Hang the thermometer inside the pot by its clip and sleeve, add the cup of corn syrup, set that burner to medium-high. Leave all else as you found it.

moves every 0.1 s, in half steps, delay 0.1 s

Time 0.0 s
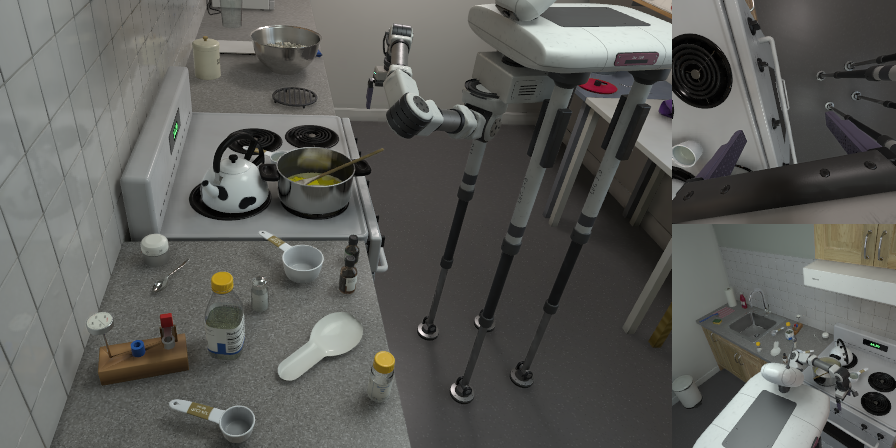C536 R553675654495600509599504513110e555640561

hold
R500494500
R500480500e500482500
R500464500e500464500
R500456500e500454500
R500462500e500458500
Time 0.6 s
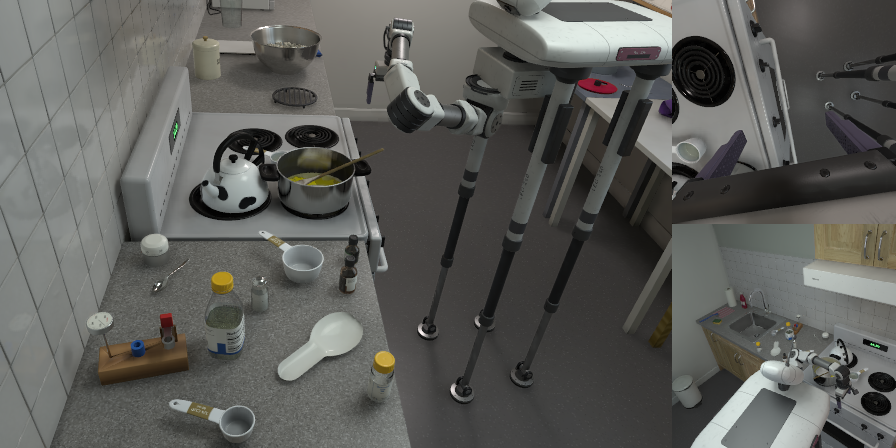C536 R553670654495600509599504513110e555636561

R500474500e500472500
hold
hold
hold
hold
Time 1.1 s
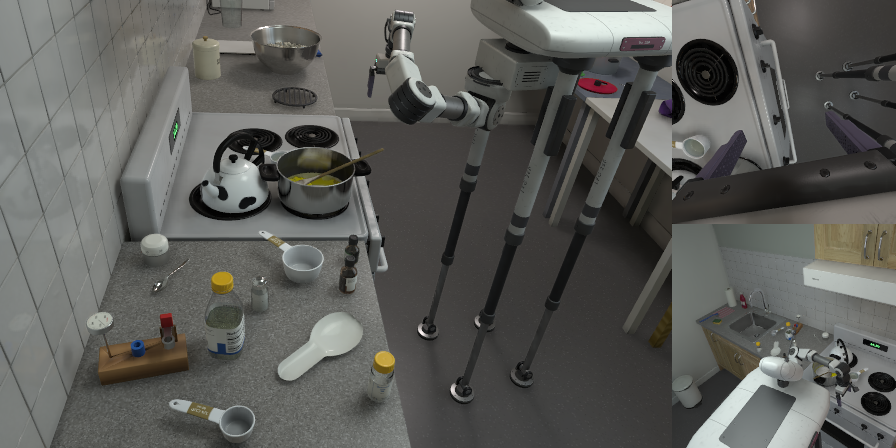C536 R553666654495600509599504513110e555630561

R497496493502496501500
R494492484504490505500
R490484472506482509500
R488478460507476512500
R482474452508472513500
R481472446510468514500
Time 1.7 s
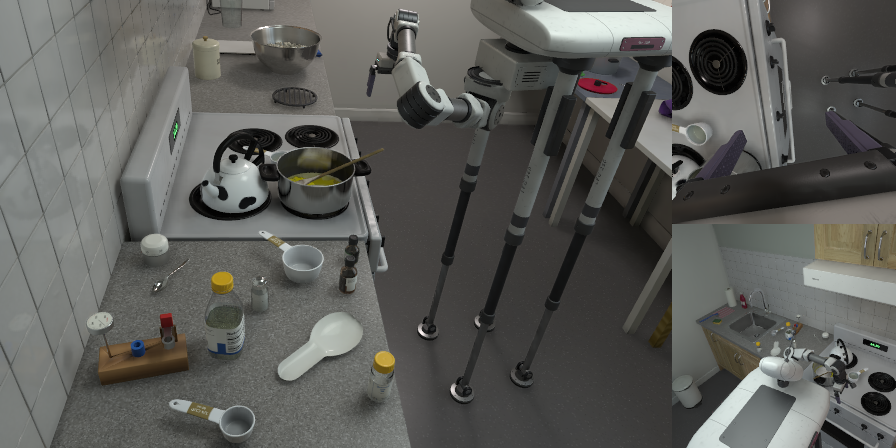C536 R551663648489599511597508524110e562631555

R481472443511466515500
R481472443511466515500
R481470443511466515500
R481470443510466514500
R479470442509466516500
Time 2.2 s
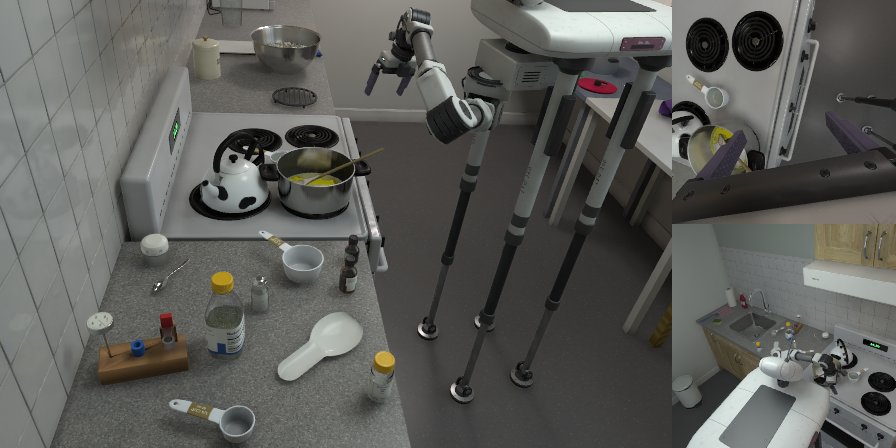C536 R546655634472595516584516553110e578634542

R479470442509466516500
R480470440510466517500
R482470442511468515500
R482470442511468515500e550520481
R480470440510466514500
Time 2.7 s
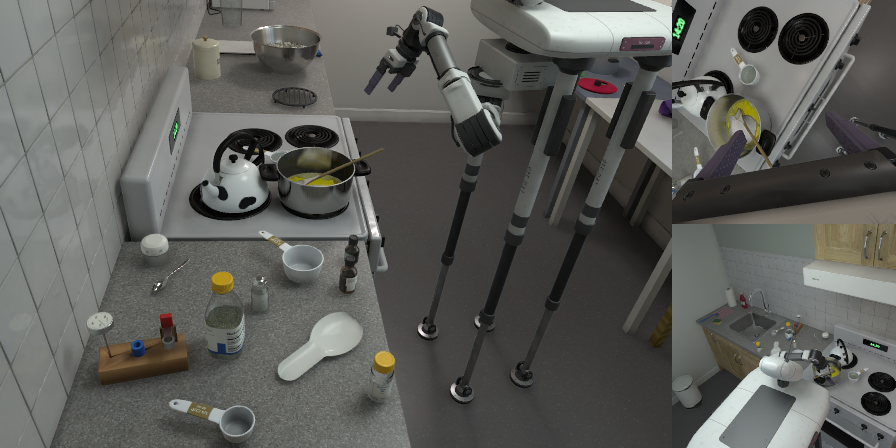C536 R541647619455588513561520576110e594637535

R480470440509466516500
R480470440510466517500
R482468442510466517500
R481468439511466515500
R481470439511466515500
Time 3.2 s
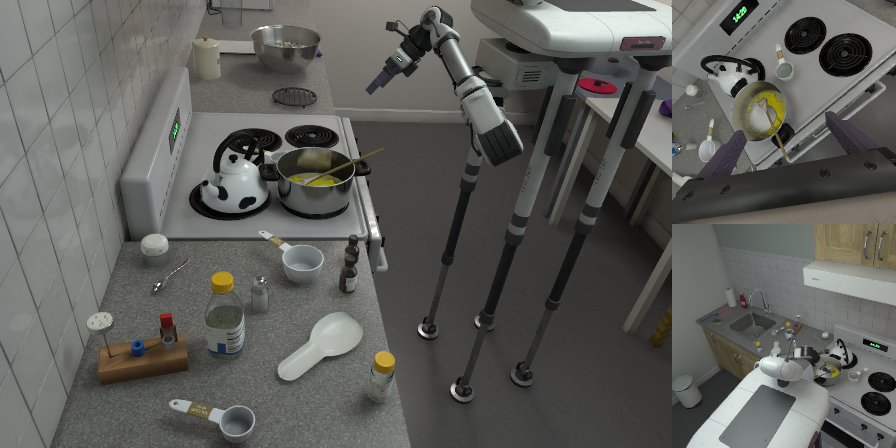C536 R536639603440580506533518593110e606640531

R481470439510466517500
R484470438509466516500
R484468438509466516500
R484468438511466515500
R483470440511466515500e520500499
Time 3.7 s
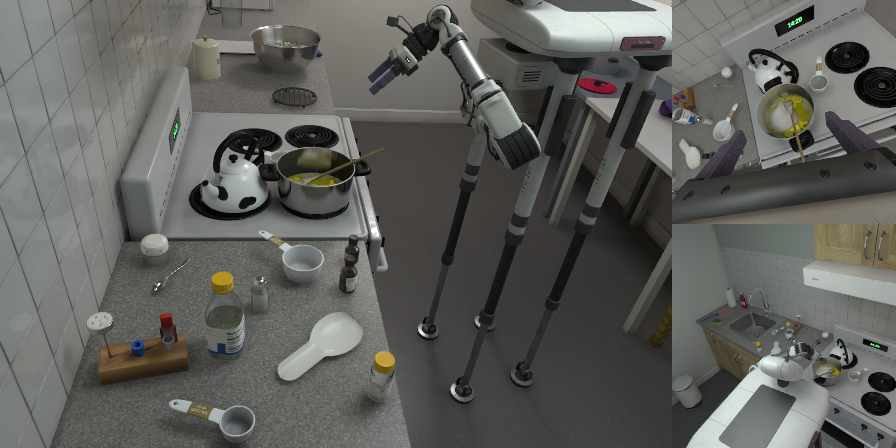C536 R532631587430571493501511599110e616641530

R485474444510470514500e514502500
R486476449508472513500
R490480462505478511500
R495486475503486507500
R498494489
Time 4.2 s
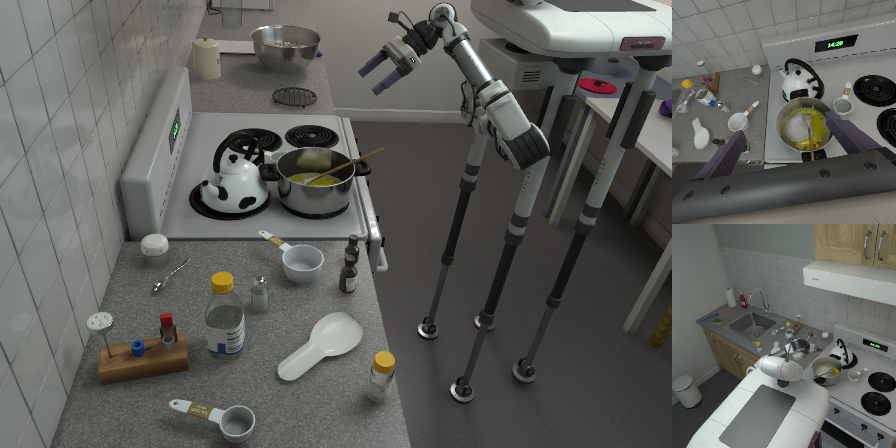C536 R528625574426564480475501597110e620641530

hold
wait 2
R500500500
B501502500
B502506499
B503509498
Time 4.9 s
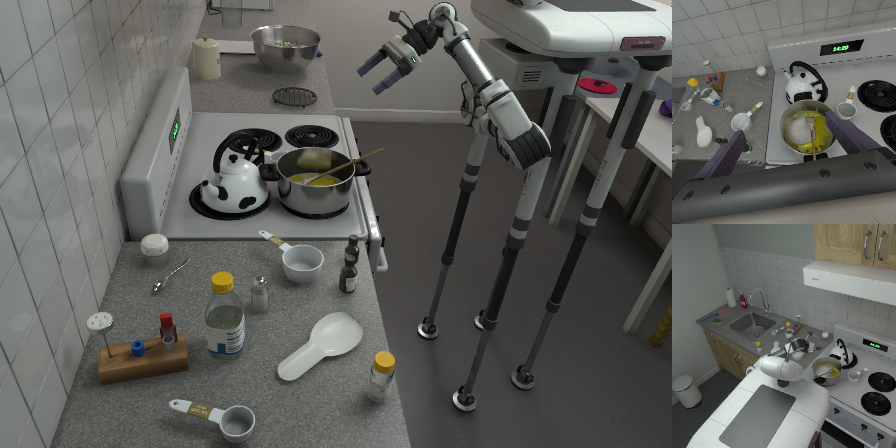C536 R528624572425563479473500596110e621640530

B504512498
B505514498
B505517497
B506519496
B507522496
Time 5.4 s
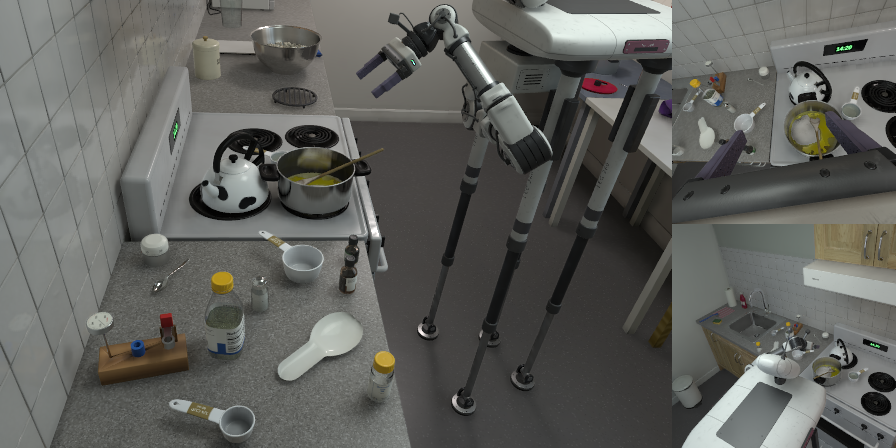C536 R527624567425563479474500596110e620640524

B509525496
B509528495
B510530495
B511532494
B512534494
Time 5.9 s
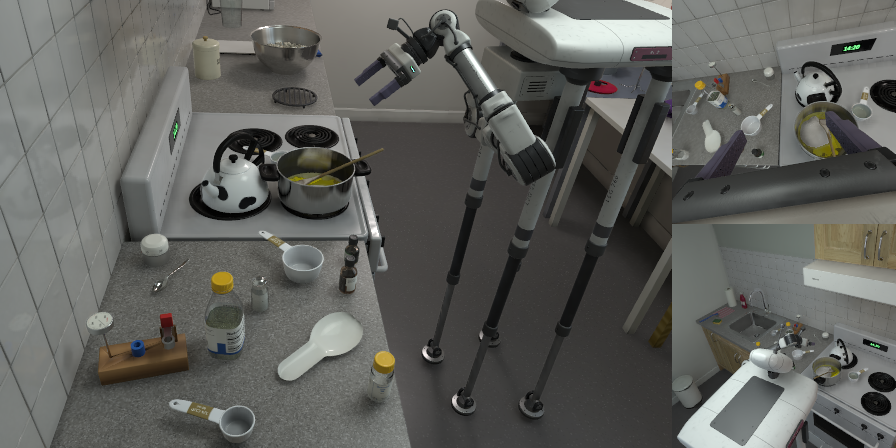C536 R525624555425563480475500597110e617640511

B512536494
B512538494
B513540493
B514541492
B515543492
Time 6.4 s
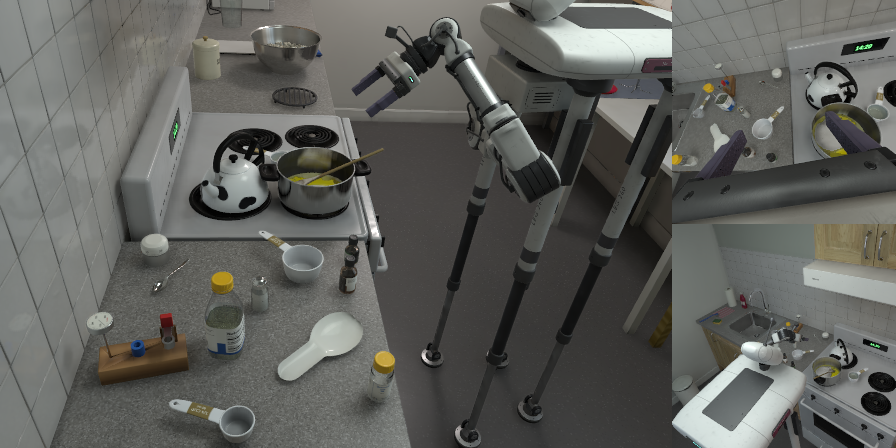C536 R523624539424563482477500597110e613640492

B515544492
B515545492
B515546492
B516547492
B516548492
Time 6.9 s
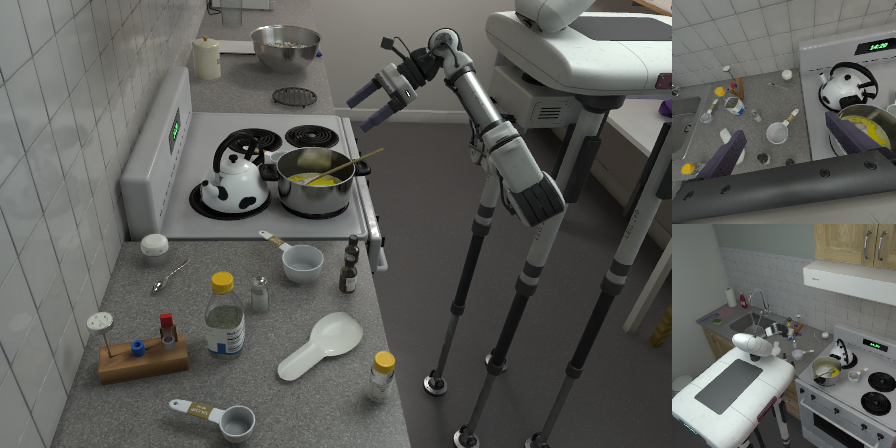C536 R518624519424563484480500598110e608640470

B516548492
B516548491
B516548491
B516548492
B516548492
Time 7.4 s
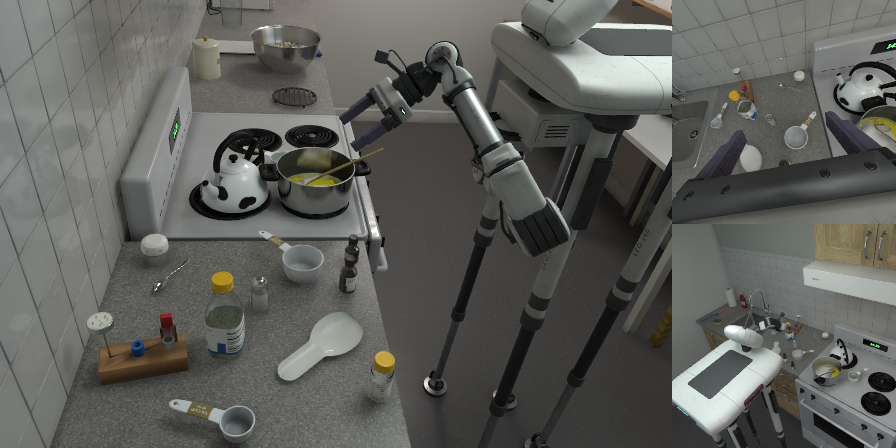C536 R514624498424563487483500599110e601640446

B516547492
B516546492
B516545492
B515545492
B514544492
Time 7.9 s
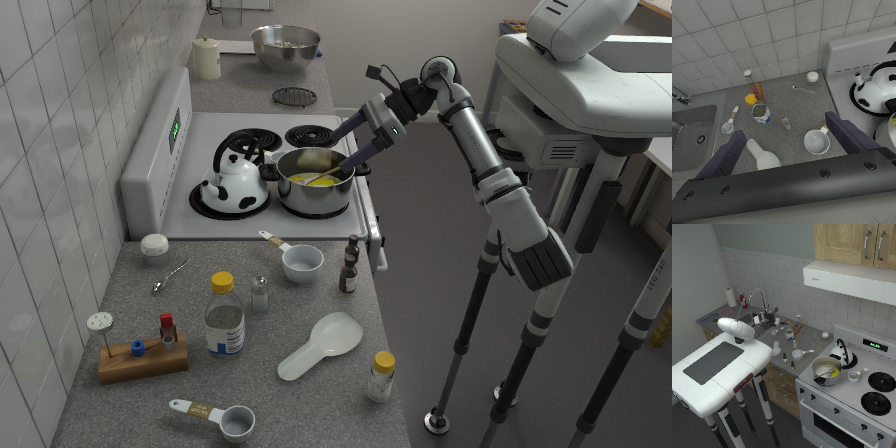C536 R508624477423563489486500599110e594640423

B514542492
B514541493
B513539493
B512537494
B512535494
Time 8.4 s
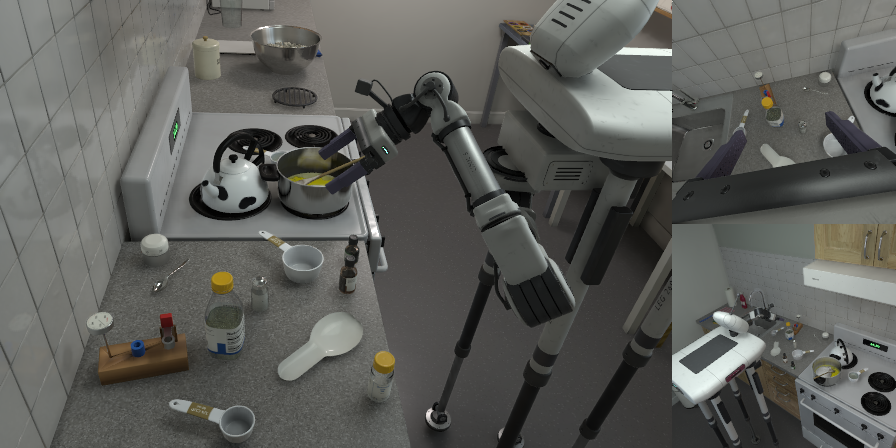C536 R503624459423563491489500599110e588640402

B511533494
B510531494
B509529495
B509526496
B508524496
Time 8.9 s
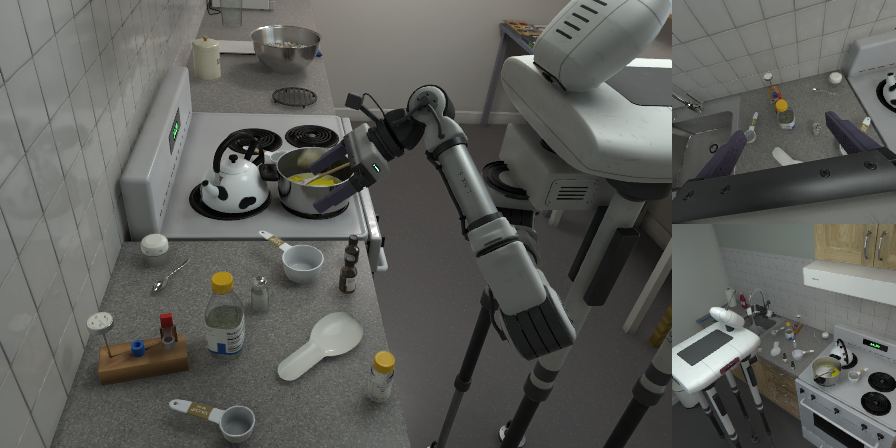C536 R498624445423563493491500600110e582640387

B507521496
B506518497
B505515497
B504513498
B504510498
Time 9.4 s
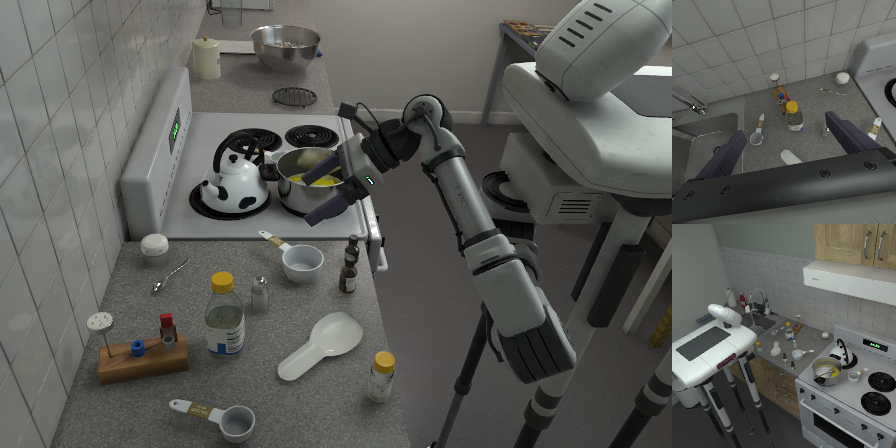C536 R496624436423563494492500600110e578640377

B503507499
B501504499
hold
hold
hold
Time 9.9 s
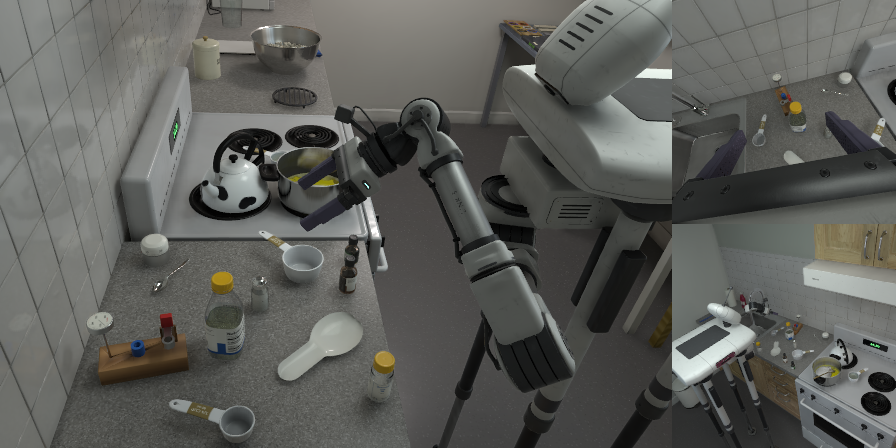C536 R495624433423563494492500600110e577640374

hold
hold
hold
R493504500498504499460
R484512499499510497460
R471522497498518496460
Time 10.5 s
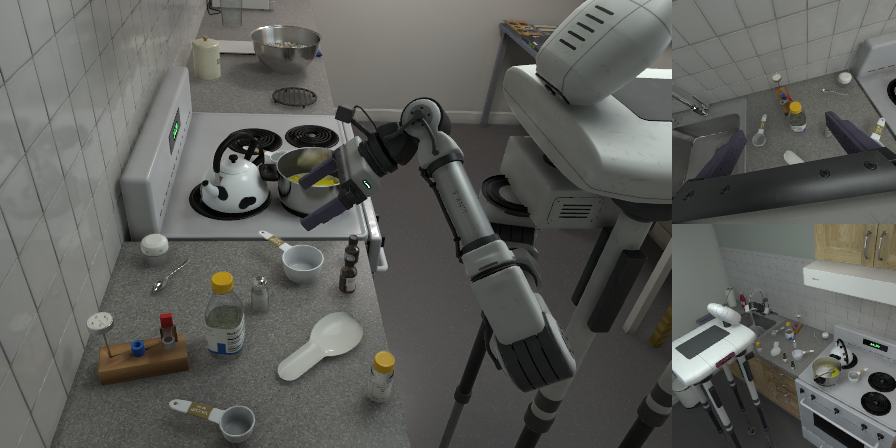C536 R494624433423563494493501600110e577641374

R461528497496524492460
R451534498494530491460
R446538497494534491468
R445540496494536491500
R443540495494534491500
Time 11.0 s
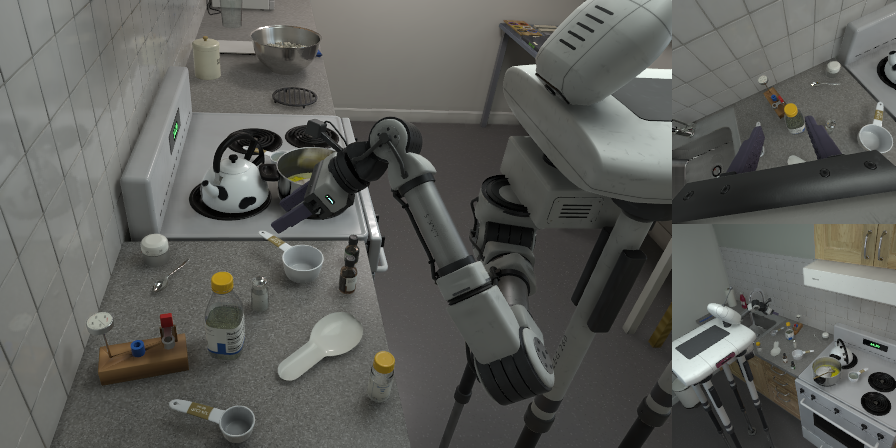C536 R484632433427568509516504599051e571649374

R445542496494534491500
R446542494492536490500
R446540494492536490500
R446540494494536491500
R446540494494534491500
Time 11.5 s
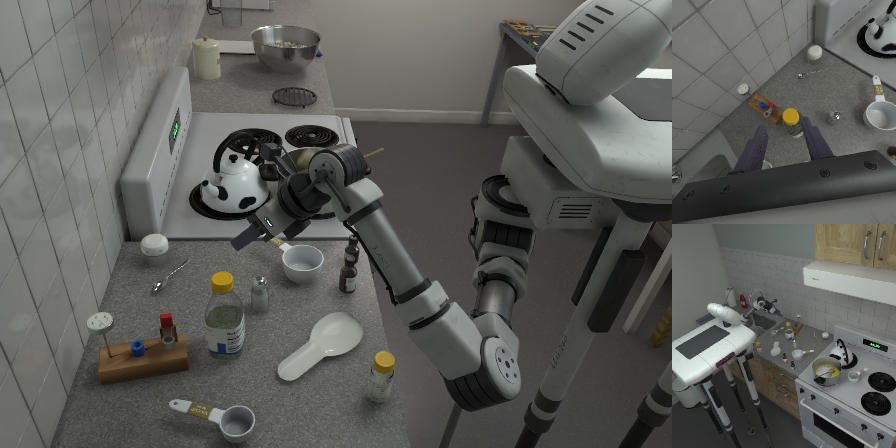C536 R469642431439575526547507588047e562656377

R447540493494534491500
R447540493492534490500
R447540493492536490500
R445540492492536490500
R445540492494534491500
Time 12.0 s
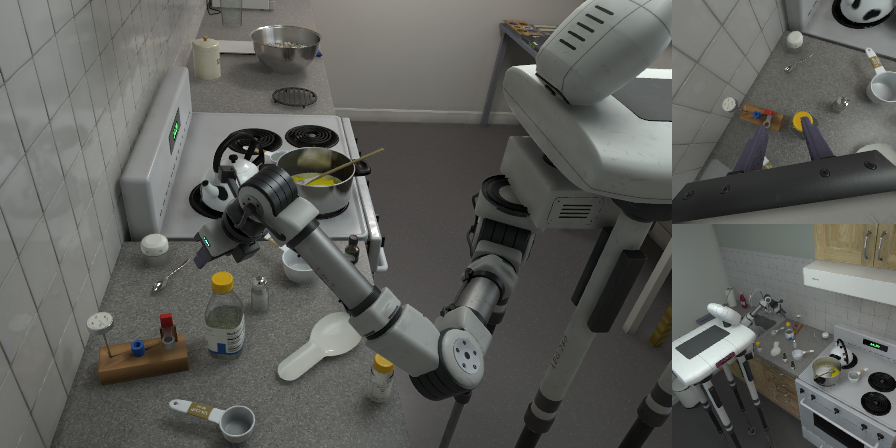C536 R455653430457582538572506569047e550658382

R447540493494534491500
R448540491494534491500
R446540490491536492500
R449544489491534492500
R460556492493526493500
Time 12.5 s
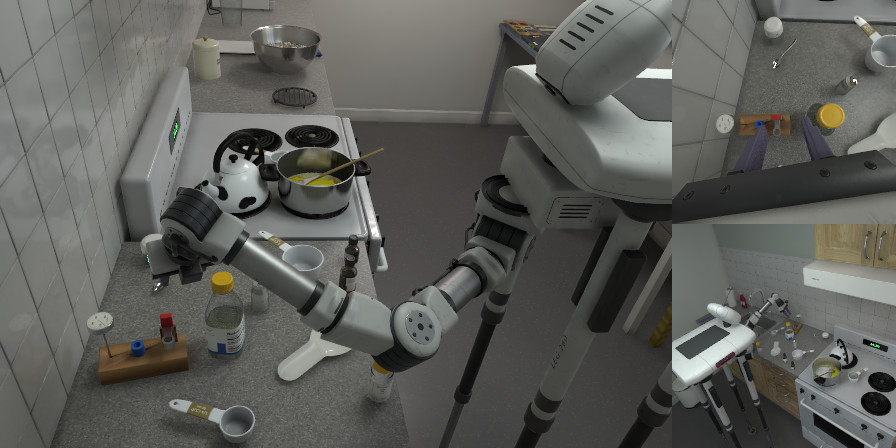C536 R441663427477587544591502542047e534654393

R473566494496518495500
R486560495
R494542498
R498520499499500502500
R500506500
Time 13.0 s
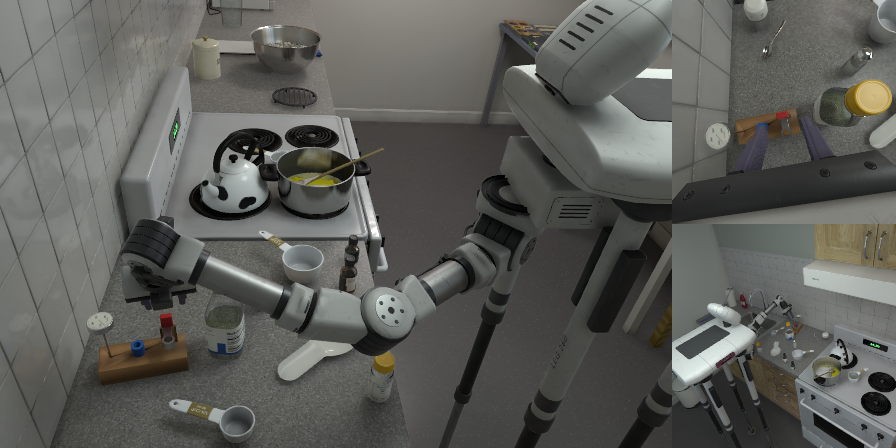C536 R435677426487589544596500529047e527656400

hold
hold
R495512507
R493526514
R490544522501502498500
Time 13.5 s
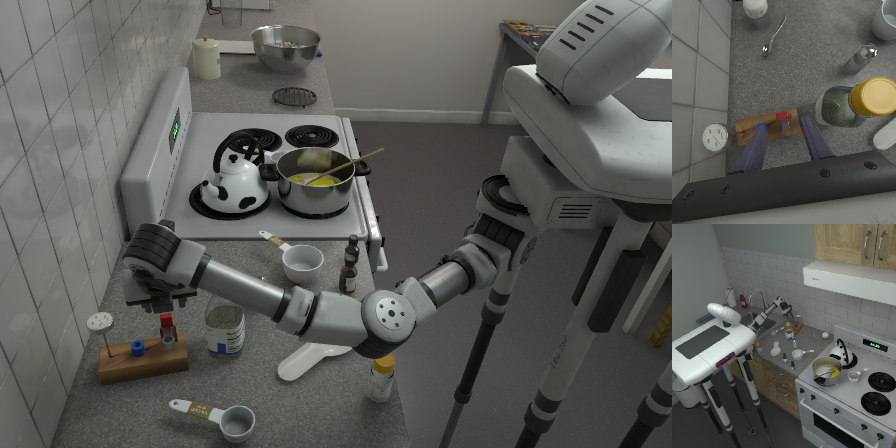C536 R434679427487589544596500529047e527657400

R489554524
R489554519
R493544514
R497536508e501526503
R499530504e501526503
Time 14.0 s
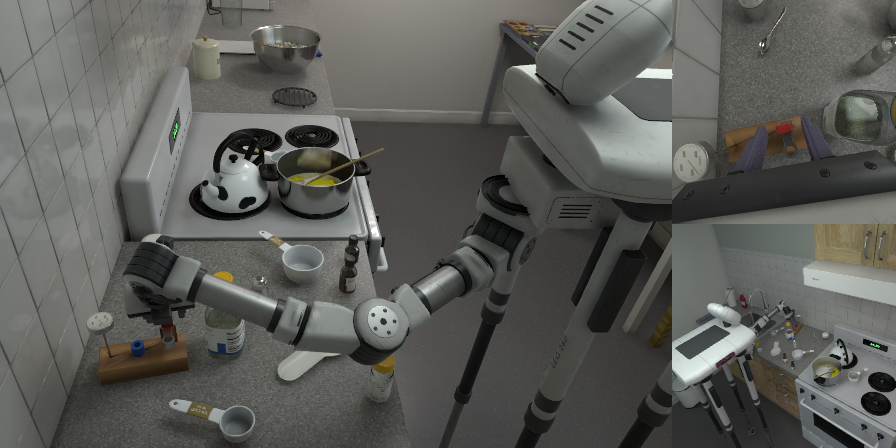C536 R432691432488589544596499528047e526664401

R501520503e499516502
hold
R500500500
hold
R500500500500500500469
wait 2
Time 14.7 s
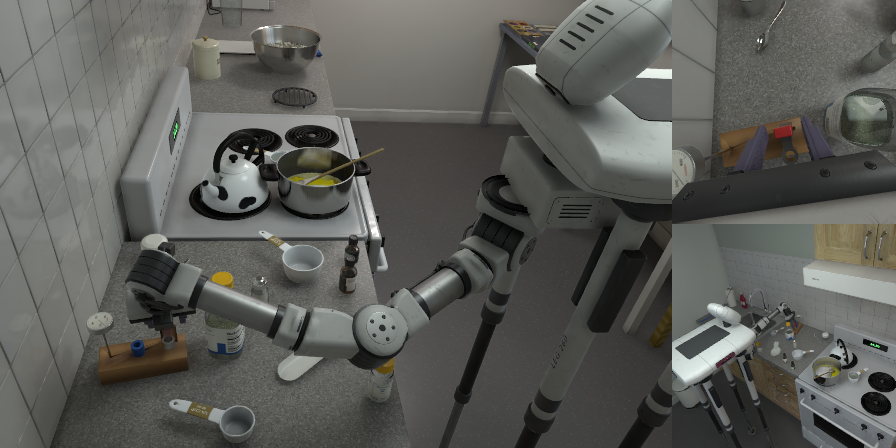C536 R432695432488589544596500528047e526667402

hold
hold
hold
R500498500
R500486500500500500493
R500470500500500500504
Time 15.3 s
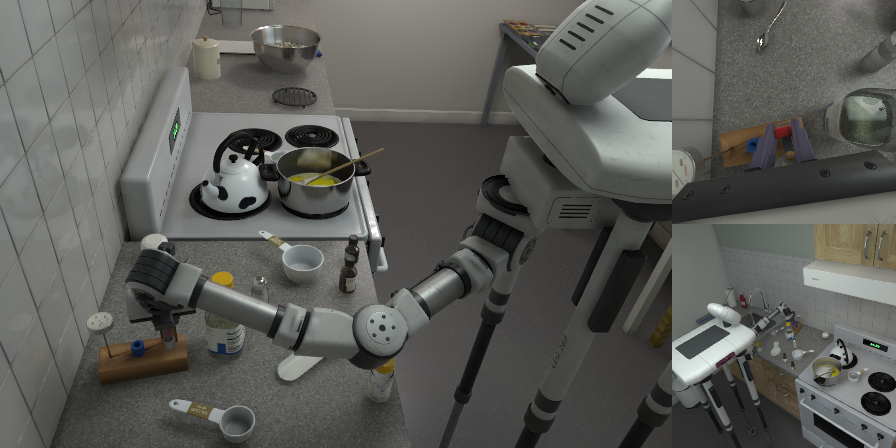C536 R432695432488589544596500528021e526667402

R500452500
R499438502
R504430512
R510426528498498499500
R517438560
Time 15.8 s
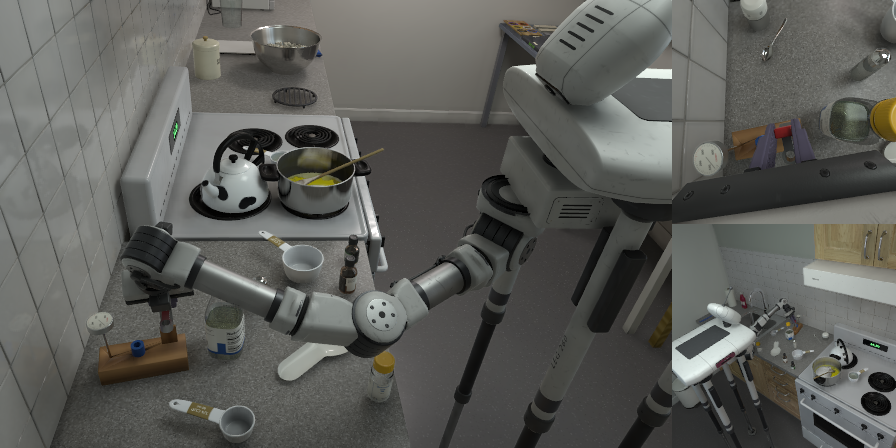C536 R432682433488589544596499528021e525660403

R527454589500496500500
R531466604500494500500
R531466604500494500500
R531464604500494500500
R531464604500494500500
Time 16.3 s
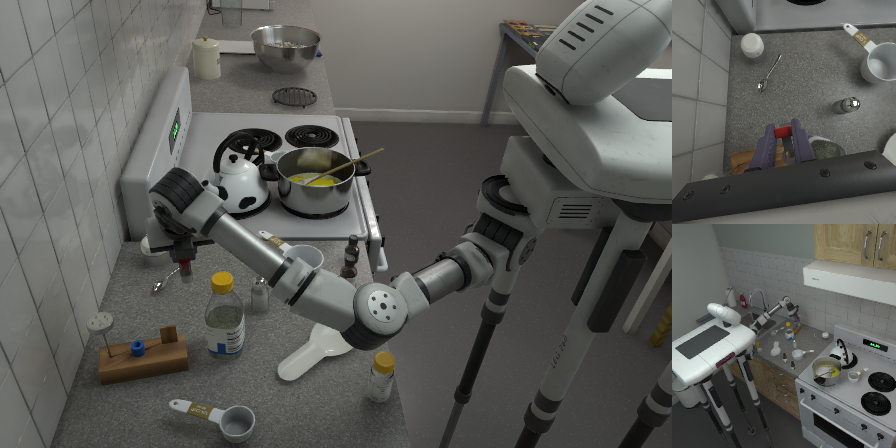C536 R438670454486589542595500532021e524656403

R531464604500494500500
R531466604500494500500
R532468605500494500500e473484535
R534470603498494499500
R532474605500494500500
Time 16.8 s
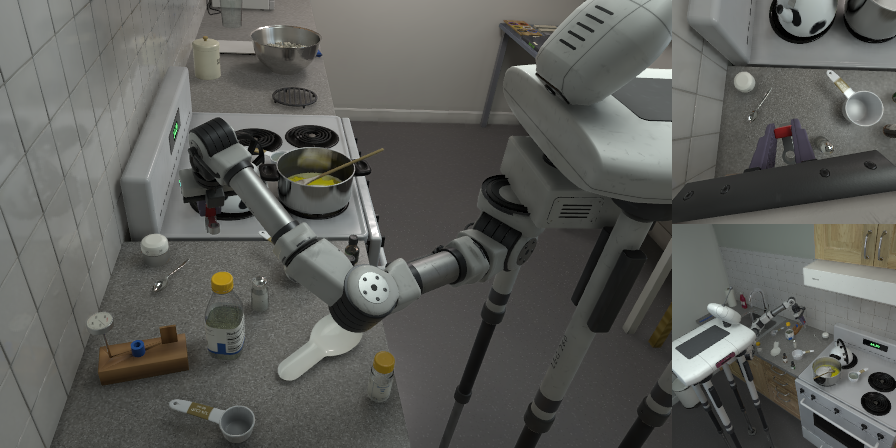C536 R447661481483590541593500537021e520652409

R531478606500494500500
R531480606500494500500
R531484606500494500500
R533490608500494500500
R533494608500494500500
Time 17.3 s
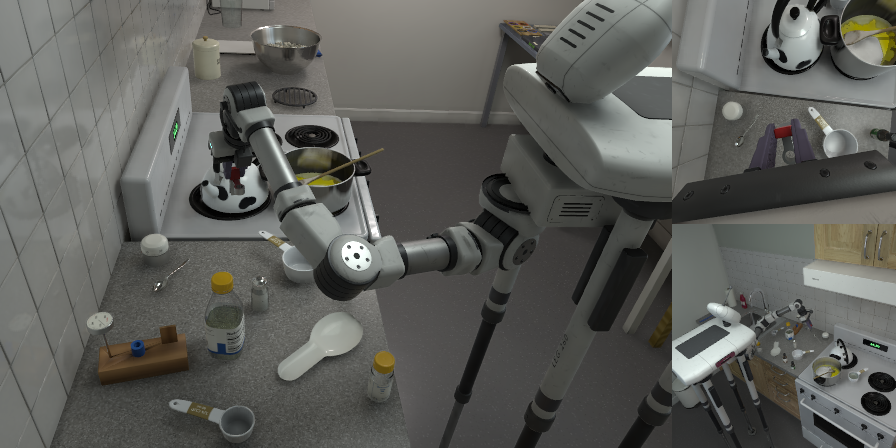C536 R455655508482590539591500543021e513645421

R533498608500494500500
R532502609500494500500
R532506609500494500500e480488576
R533510608500494500500e482492580
R533514608500494500500
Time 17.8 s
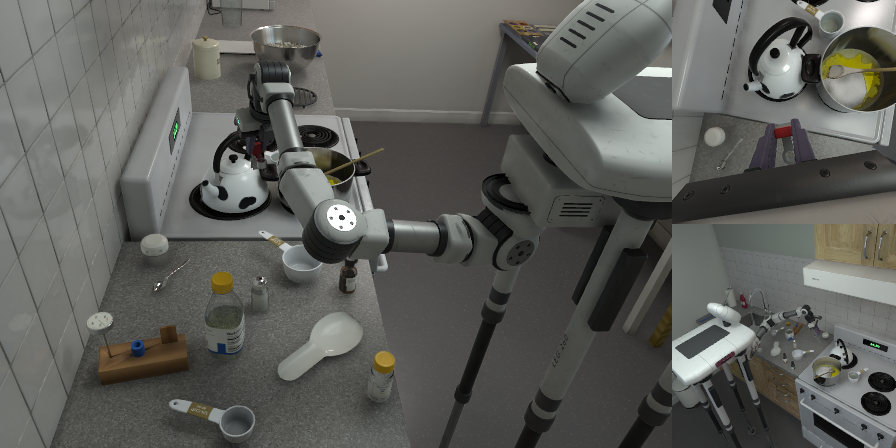C536 R464655536480590538588500547021e508640439

R531518606500494500500
R532522605500494500500
R532524605500494500500
R532524605500494500500
R532526605500494500500
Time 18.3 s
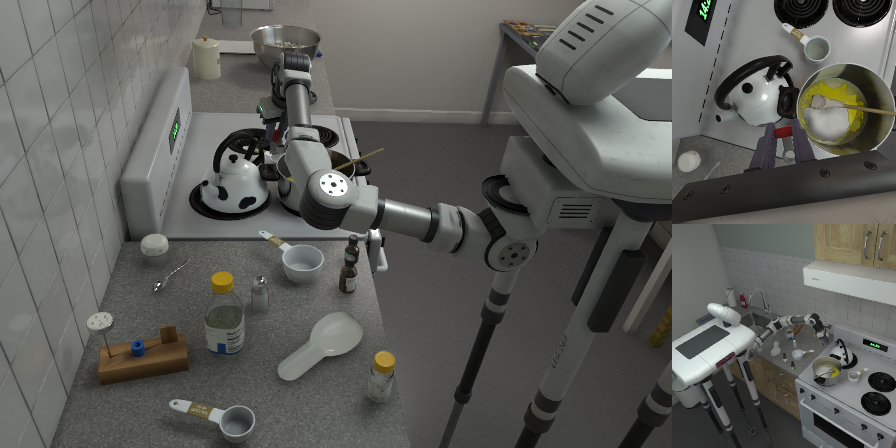C536 R472660564478591536585499552021e505638460

R532526605500494500500
R531526604499494502500
R528524597499494502500
R526520586
R519514564502496501500
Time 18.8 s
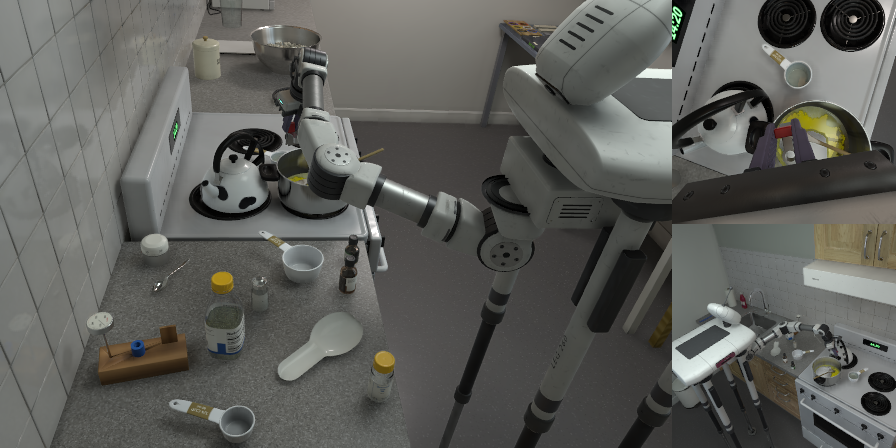C536 R481666591477591534582500557021e508637485

R514510543
R505506521
hold
hold
hold
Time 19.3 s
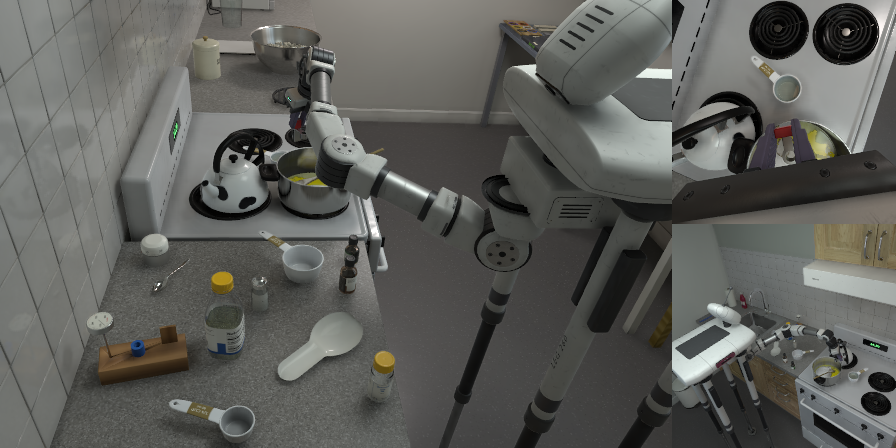C536 R484669601475591534581500558021e511638494

R498510506498500499490
R495522511
R494532513499500497500
R492536512499498497500
R495536507
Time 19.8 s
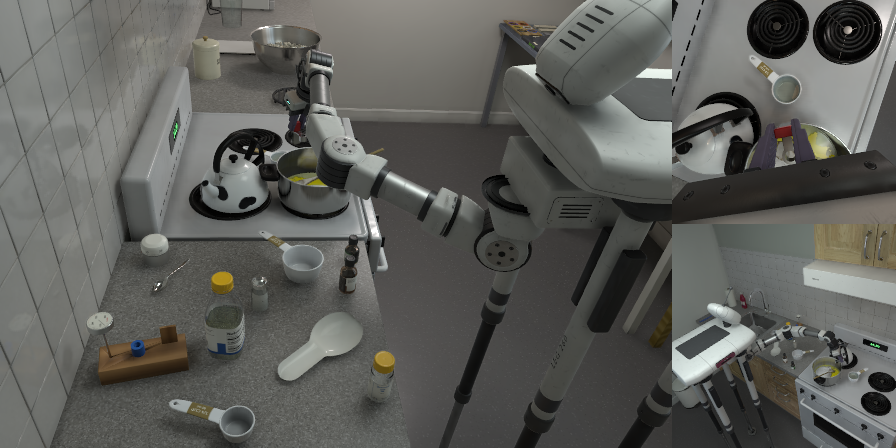C536 R483673603476591533581500558021e512640496

R499534502
R501532498
R502530497
R502526497e495520494
R502522497
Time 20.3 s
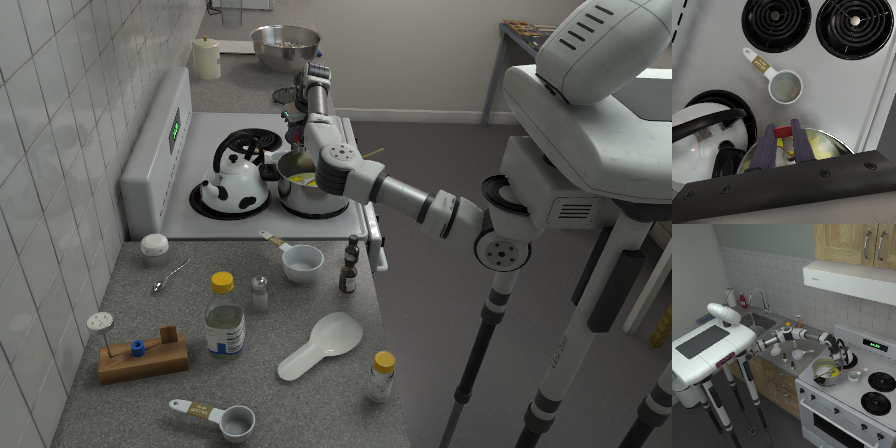C536 R483681603477592533581499559021e511644496

R501526498
R501536498
R501546498495502497500
R501554498492502494500
hold
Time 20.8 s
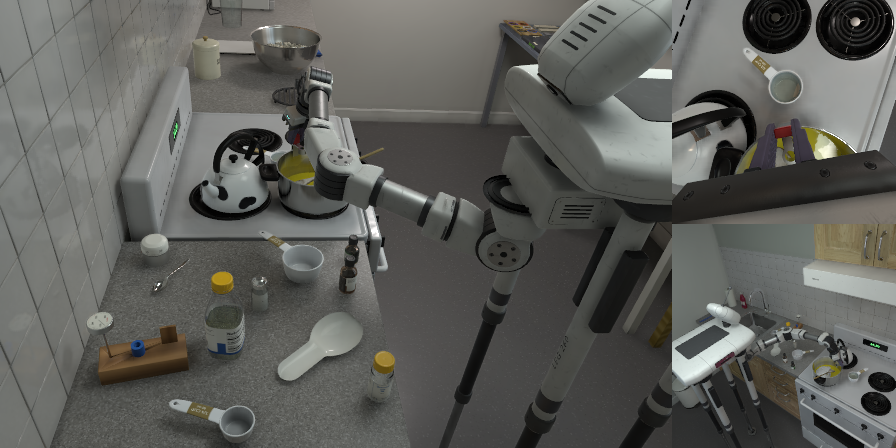C536 R483682603475590535581499559021e510646494

hold
R501534498495500497500
R500528500
R500526500
R500526500495500497500
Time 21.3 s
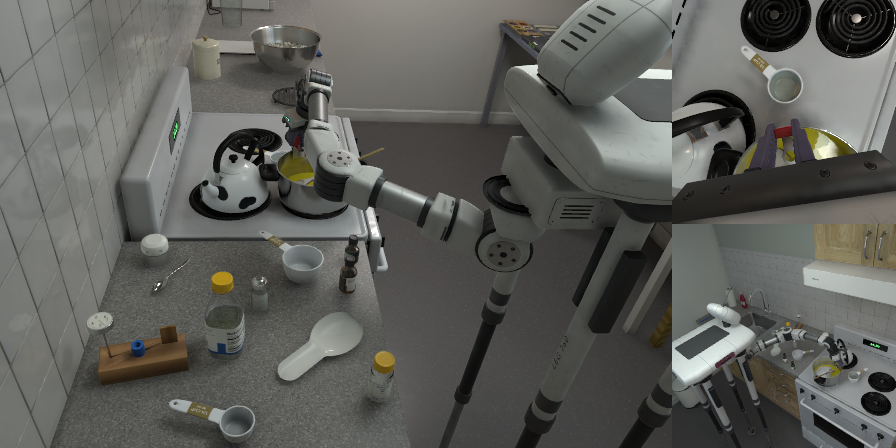C536 R483684603475591535581500559021e510647494

hold
hold
R501534498495500497500
R501544498493500495500
R501554498490500493500
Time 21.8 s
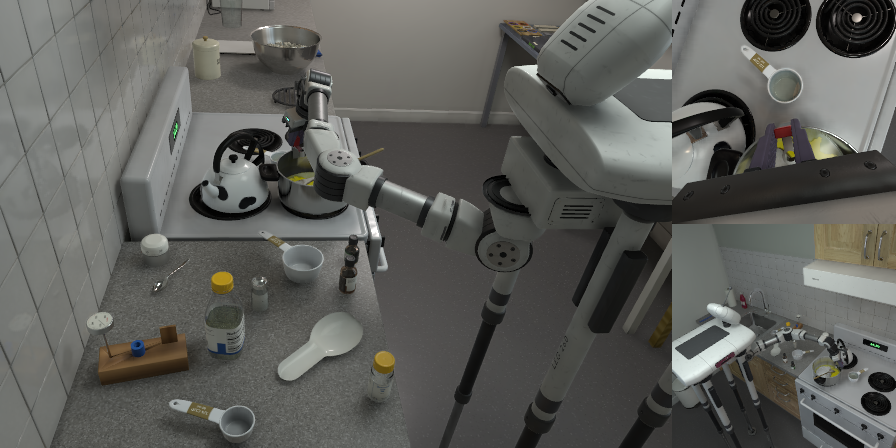C536 R483684603476591534581500559021e510647495

R501562498
R501560498490500493500
R501548498
R501532498493500495500
R501522498497500498500
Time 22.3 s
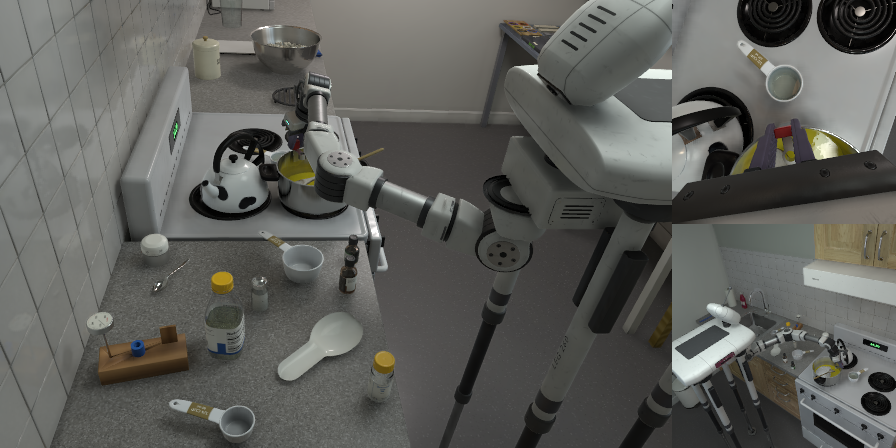C536 R483687603477591533581499559021e510648496

R501512498498500499500
R500506500
R500504500498500499500
hold
hold
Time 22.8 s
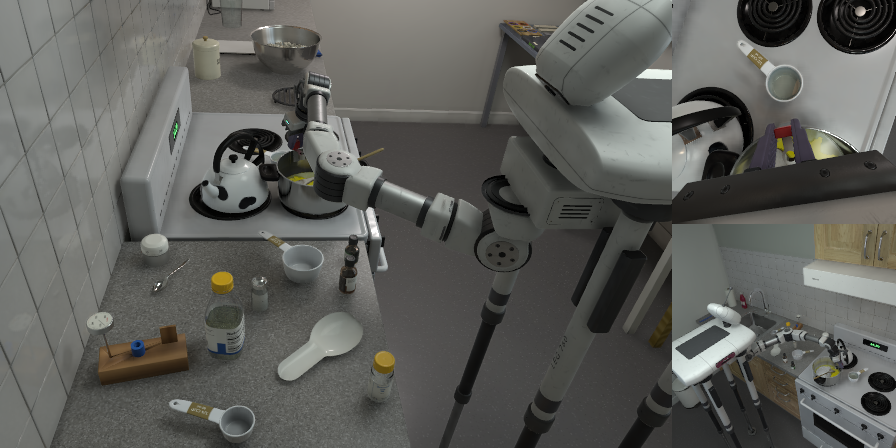C536 R483687603477592533581499559021e510647495

R500504500500500500525
hold
hold
hold
hold
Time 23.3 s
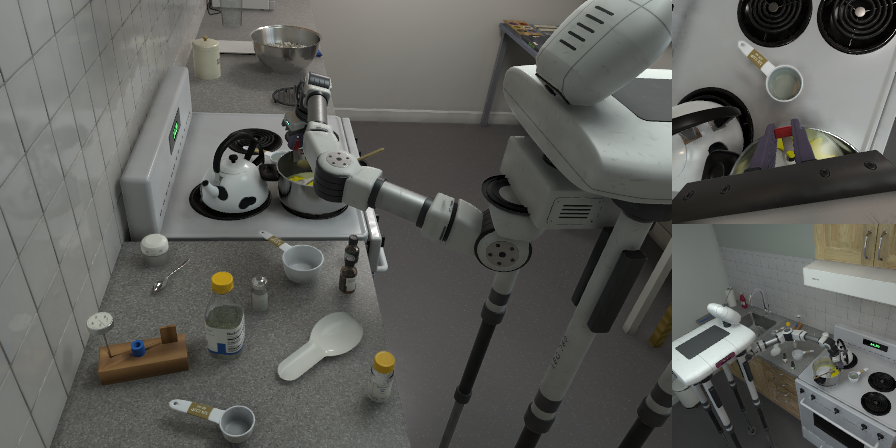C536 R483687603476591533581499559025e510647495

hold
R500498500
R500486500
R499470497
R497454491500498500500
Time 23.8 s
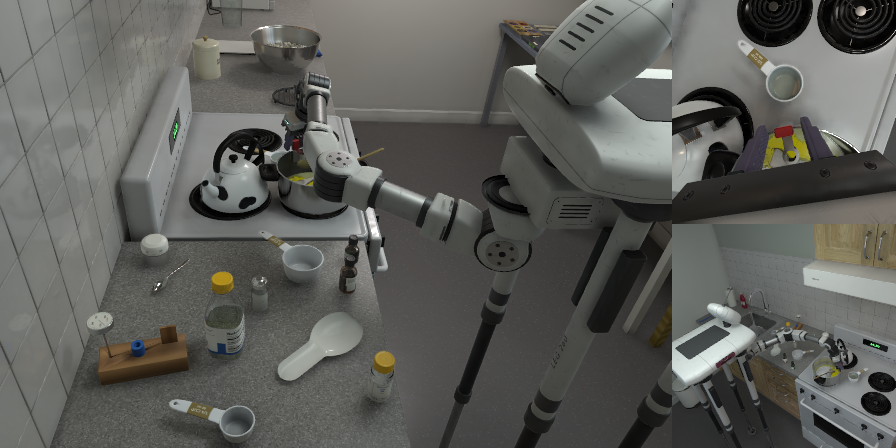C536 R483686603477591533581499559046e510647495

R491448474500496500500
R479466442498490499500
R468488408498484499500
R463502392498482499500
R462502389499482497500
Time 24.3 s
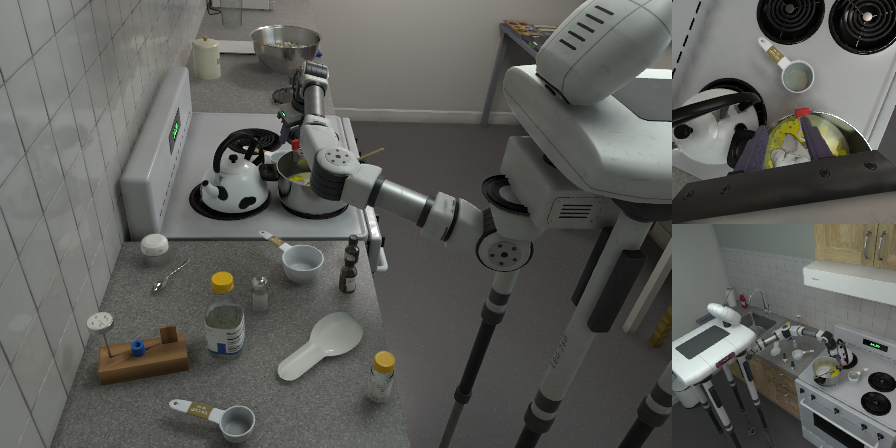C536 R479677592475592531577500564046e508642486

R464502390499482497500e484510407
R464504390498480499500
R464504390498480499500
R464502390498482499500
R464502390499482497500
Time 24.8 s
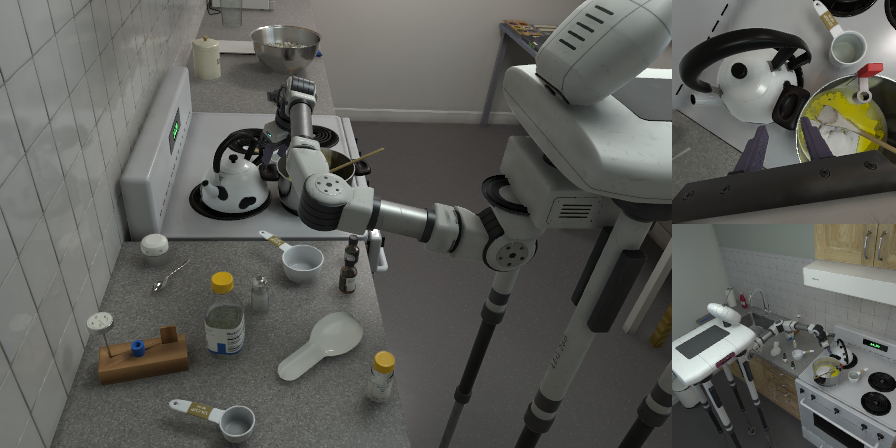C536 R469678563471592526565499576046e504643461

R462502389499482497500
R461502391498480499500
R463502392498480499500
R465502391498482499500
R464502390498482499500
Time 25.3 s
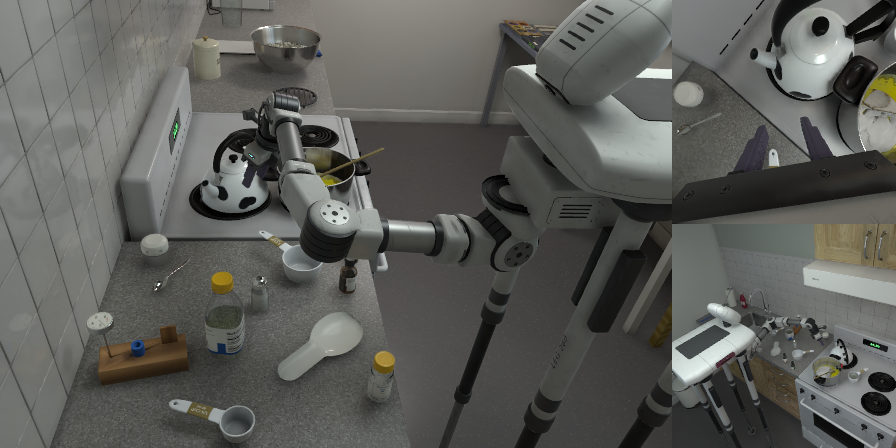C536 R459678535468593520551499586046e507644439

R464504390498482499500
R464504390498482499500e525512435
R464502390498480499500
R464500390498480499500
R462500389498482499500
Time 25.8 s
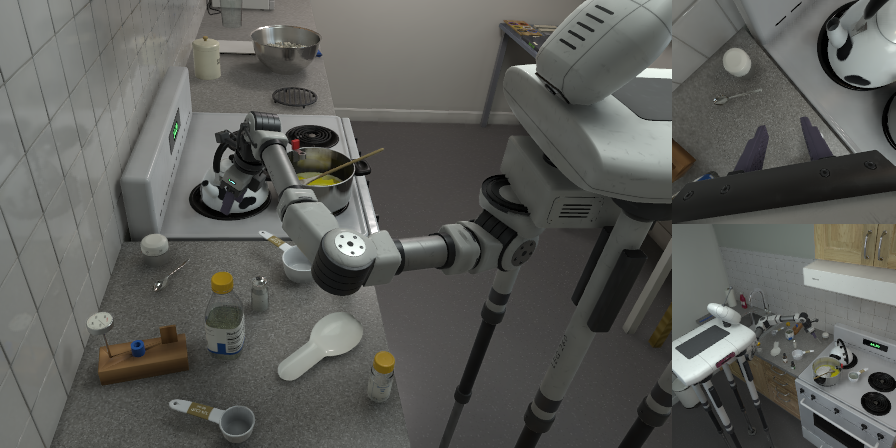C536 R450679506466593514536499593046e513646421

R462502389501482498500
R464504390501480498500
R464504390498480499500
R464502390498482499500
R464500390498482499500
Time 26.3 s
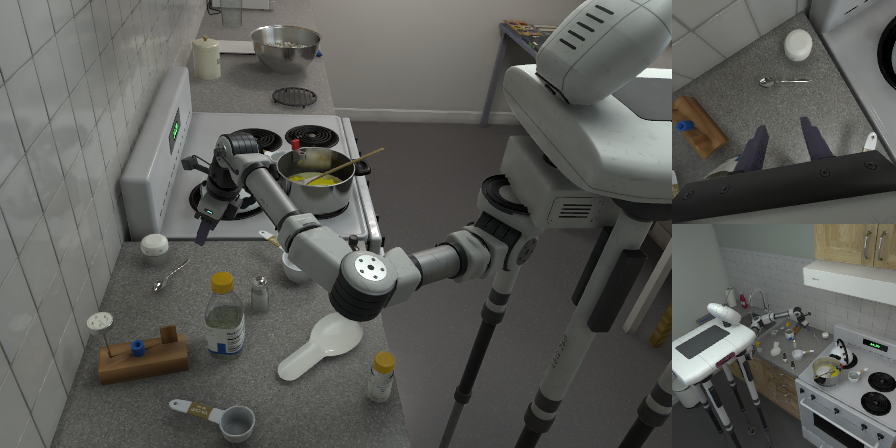C536 R440679478465593508520499598046e521646409

R464502390498482499500
R464502390498480499500
R464502390498480499500e514508483
R464502390497482501500
R464504390498482499500
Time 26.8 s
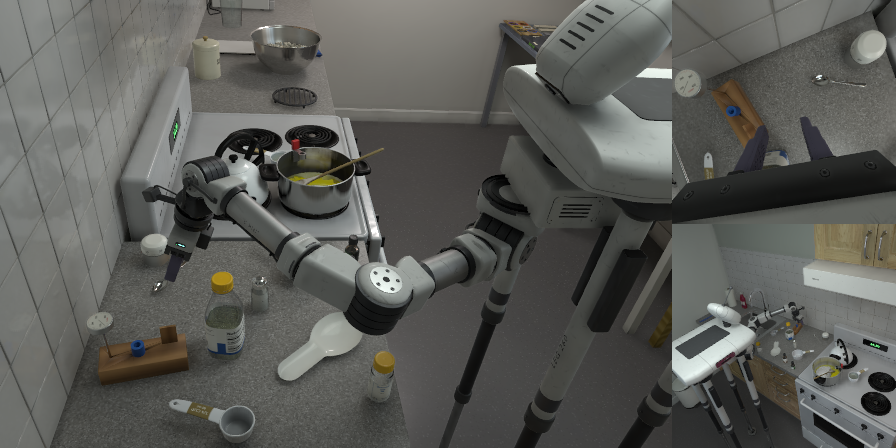C536 R431680449466594502503499600046e526647402

R466506394500482500500
R472524413500484500500
R479544435497488501500
R488550465
R495542487
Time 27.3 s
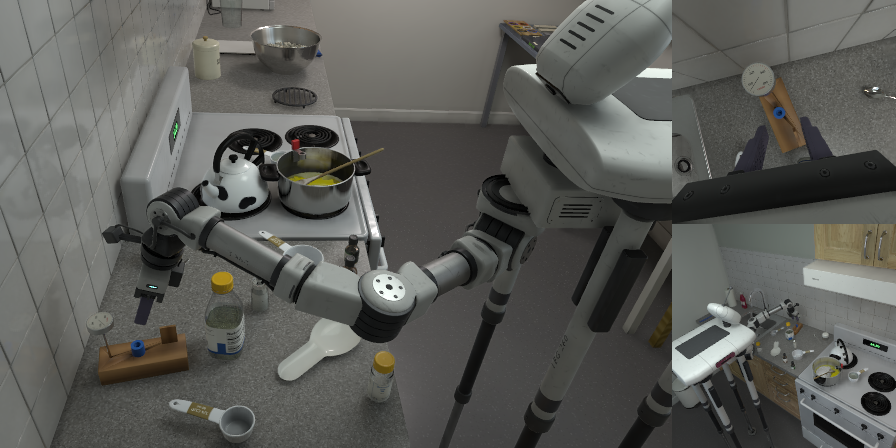C536 R423684425467594496489500599046e527649401

R500522500
hold
hold
R500500500
R500504500
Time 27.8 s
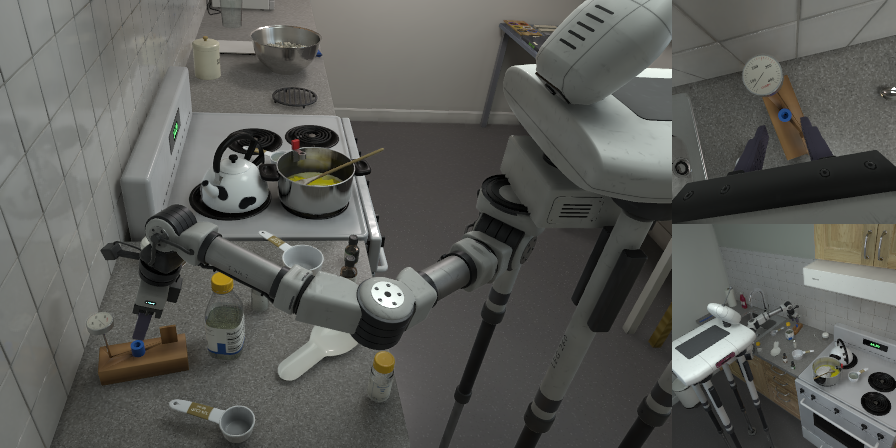C536 R422690424466594495488501599046e527652400

R496514499502500501500
R491526499
R486540500
R484550501
R487548501
